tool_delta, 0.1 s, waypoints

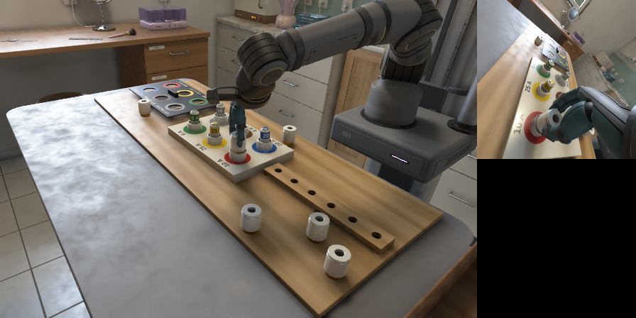R 13 323 626, -1 100 -1, -15 1 99, 26, tips 12 18 105, 21 57 105, 6 58 106. Base. Camera 408, 2 52 86, 100 -4 0

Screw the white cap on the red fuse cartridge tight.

R498500500499499523504t501498500i500502500m500501500 B500500500
